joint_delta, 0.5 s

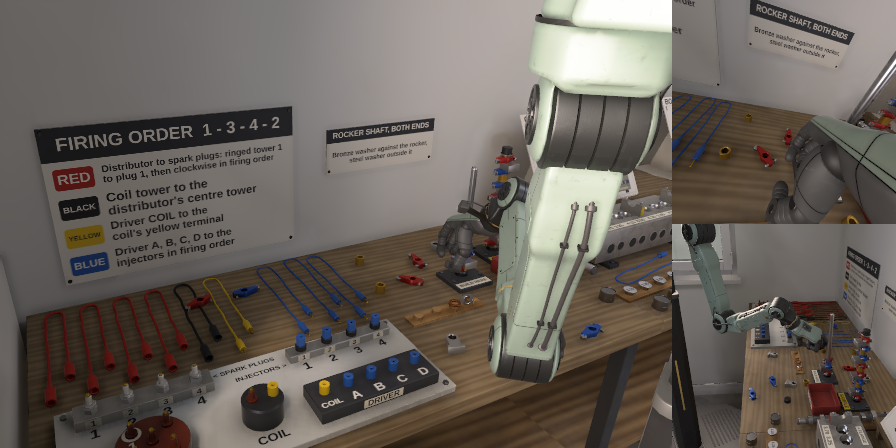R joints 65 11 109 27 -87 -6, 420 -408 893, 25 24 -94, 70 -71 0, 20, tips 22 29 129, 22 84 131, 7 52 89, -13 48 79. Torso joints 645. Base. Camera -68 649 1501, 55 -72 -41, -79 -61 2

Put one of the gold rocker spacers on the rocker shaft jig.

R365488448419616599500t500500500i500500499m500500500r500500500 B500500500
